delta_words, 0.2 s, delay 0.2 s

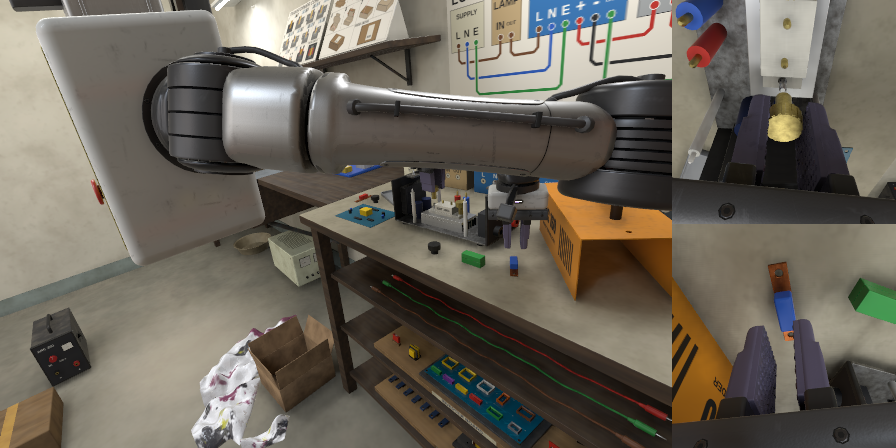R 294 334 622, 0 100 0, -92 0 39, 16. L 205 284 878, 0 100 0, -87 0 -49, 22. Base. Camera 395, -6 37 93, 99 16 0

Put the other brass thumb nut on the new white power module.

R away 1 tipaway 0 L down 2 tipaway 0 close 22 B500500500
